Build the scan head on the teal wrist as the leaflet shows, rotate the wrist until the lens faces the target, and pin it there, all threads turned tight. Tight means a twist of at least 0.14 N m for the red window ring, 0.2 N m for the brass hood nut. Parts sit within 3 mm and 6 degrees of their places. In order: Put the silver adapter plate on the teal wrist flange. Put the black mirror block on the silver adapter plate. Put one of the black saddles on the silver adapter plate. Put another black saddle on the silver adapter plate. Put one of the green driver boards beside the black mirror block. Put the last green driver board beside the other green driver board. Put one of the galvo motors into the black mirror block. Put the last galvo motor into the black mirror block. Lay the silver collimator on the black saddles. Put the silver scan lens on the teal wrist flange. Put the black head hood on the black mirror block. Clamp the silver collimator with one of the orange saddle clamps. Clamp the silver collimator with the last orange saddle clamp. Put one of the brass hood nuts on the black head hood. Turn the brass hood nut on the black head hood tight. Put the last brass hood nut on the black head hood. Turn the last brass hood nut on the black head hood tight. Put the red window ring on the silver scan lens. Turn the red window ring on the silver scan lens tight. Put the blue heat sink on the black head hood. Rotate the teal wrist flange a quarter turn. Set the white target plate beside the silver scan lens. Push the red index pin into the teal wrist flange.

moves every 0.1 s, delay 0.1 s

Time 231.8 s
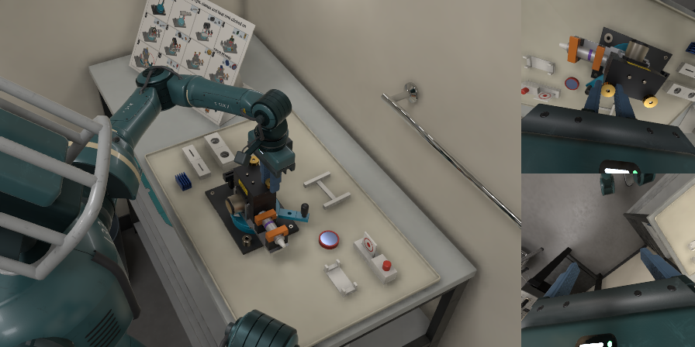C546 R501700322500600500502500600110e462655259 L506736464501600500463500593023e444700503

L500500501500555500500
L500500501500552500500
L500500501500532500500
L500500501500511500500
hold
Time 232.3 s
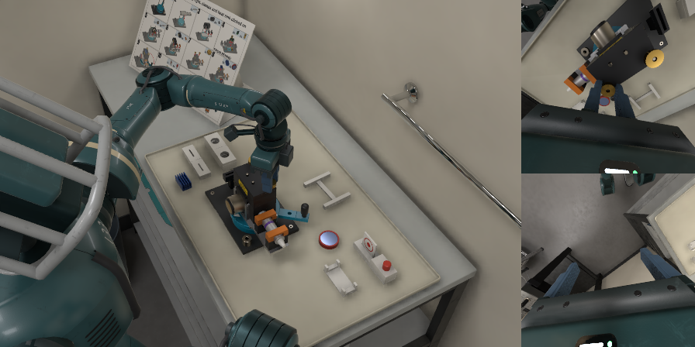C546 R501700322500600500502500600110e462655259 L506736464501600500542500591023e444700503

hold
L500500500500477500510
L500500500500453500500
L500500500500445500500e501497500
L501500500500445500500
